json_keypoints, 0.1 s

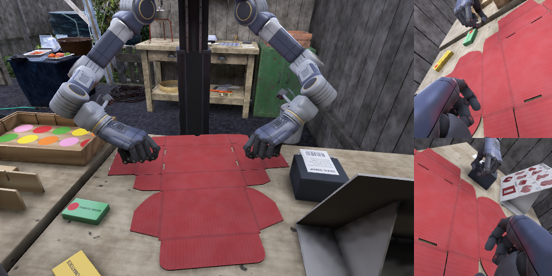R 544 -177 64, 7 24 -97, 27 93 24, 20, tips 16 22 106, 17 70 106, 6 43 73, -10 40 65, -21 39 59. L 545 151 60, 3 -13 -99, -26 96 -13, 25, tips 16 -20 107, 16 -74 108, 6 -44 74, -10 -40 66, -22 -39 60. Base. Camera 1087 -71 445, -86 11 -49, 11 99 2
{"right": {"points": [536.1, -205.8, 180.0, 538.6, -196.0, 58.7, 549.5, -158.9, 68.5], "thumb": [16.3, 22.0, 105.9], "index": [17.0, 70.3, 106.2], "middle": [6.3, 43.5, 73.2], "ring": [-10.0, 40.3, 65.3], "little": [-21.4, 39.2, 59.0]}, "left": {"points": [541.4, 166.2, 178.5, 539.7, 172.3, 56.6, 551.2, 129.7, 62.4], "thumb": [16.2, -19.5, 106.6], "index": [16.5, -74.4, 107.5], "middle": [6.1, -43.8, 74.2], "ring": [-10.0, -40.1, 66.0], "little": [-21.5, -39.3, 59.9]}, "base": [0.0, 0.0, 0.000]}

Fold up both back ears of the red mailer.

{"right": {"points": [541.4, -216.8, 166.0, 543.9, -209.2, 44.1, 556.0, -166.6, 55.6], "thumb": [15.9, 18.3, 106.2], "index": [15.9, 75.1, 107.2], "middle": [6.3, 43.5, 74.7], "ring": [-10.0, 40.5, 66.2], "little": [-21.2, 39.3, 59.8]}, "left": {"points": [546.5, 175.7, 165.6, 545.2, 181.7, 43.6, 556.7, 137.5, 50.0], "thumb": [16.1, -18.3, 106.9], "index": [16.5, -75.2, 107.8], "middle": [6.7, -43.8, 74.1], "ring": [-10.0, -39.9, 66.5], "little": [-21.3, -39.3, 60.1]}}
